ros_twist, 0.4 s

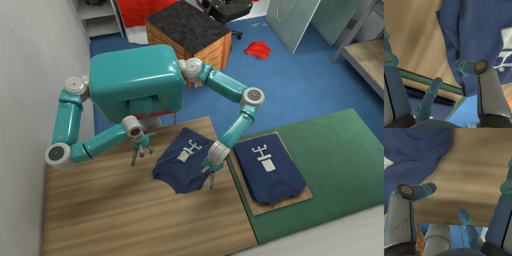R 301 -36 136, 7 7 -100, -66 -74 -10, 51, tips 0 -32 123, 96 0 108, 0 32 123, -96 0 108. L 470 261 135, -6 -6 -100, -27 -96 8, 29, tips 0 21 123, 96 0 109, 0 -21 123, -96 0 109. Base. Camera 796 88 1132, -49 12 -86, 23 97 0

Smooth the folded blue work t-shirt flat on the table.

right_twist: {linear: {x: 0.000, y: 0.000, z: 0.000}, angular: {x: 0.00, y: 0.00, z: 0.00}}
right_gripper: {position: 0.051}
right_thumb: {thumb_x: 0.000, thumb_y: 0.000, thumb_z: 0.000}
right_index: {index_x: 0.000, index_y: 0.000, index_z: 0.000}
right_middle: {middle_x: 0.000, middle_y: 0.000, middle_z: 0.000}
right_ring: {ring_x: 0.000, ring_y: 0.000, ring_z: 0.000}
left_twist: {linear: {x: -0.078, y: 0.055, z: -0.026}, angular: {x: 0.08, y: -0.01, z: 0.55}}
left_gripper: {position: 0.029}
left_thumb: {thumb_x: 0.000, thumb_y: 0.000, thumb_z: 0.000}
left_index: {index_x: 0.000, index_y: 0.000, index_z: 0.000}
left_middle: {middle_x: 0.000, middle_y: 0.000, middle_z: 0.000}
left_ring: {ring_x: 0.000, ring_y: 0.000, ring_z: 0.000}
cmd_vel: {linear: {x: 0.000, y: 0.000}, angular: {z: 0.000}}
